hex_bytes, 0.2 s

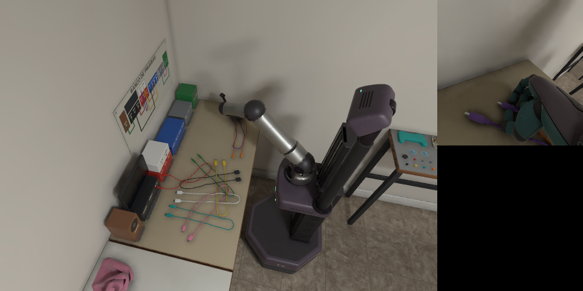R 108 1222 1244, -12 93 36, 93 -2 37, 8, tips 17 30 107, 18 63 108, 7 44 74, -10 40 66, -21 39 59. Base. Camera 1220, 0 78 63, 100 0 0

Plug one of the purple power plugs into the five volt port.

800800800800800800F9D80080080080C7F2801800800800800800800800800800800800800
